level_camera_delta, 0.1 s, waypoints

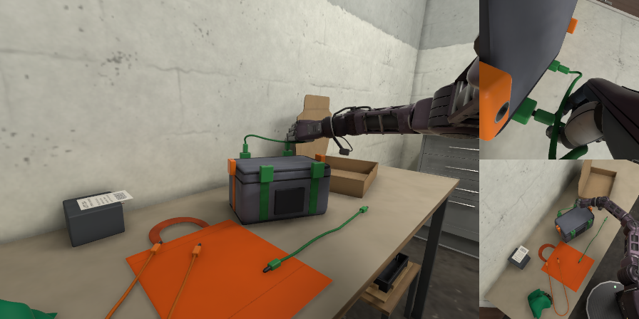R 175 114 785, -35 37 86, -93 -7 -35, 2, tips 13 32 104, 12 56 106, 5 37 60, -8 34 53, -18 33 48. Base. Camera 314, 0 22 97, 100 -1 0

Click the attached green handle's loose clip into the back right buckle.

R503514503500499497498t500500500i501495499m500500500r500500501l501500500 B500500500
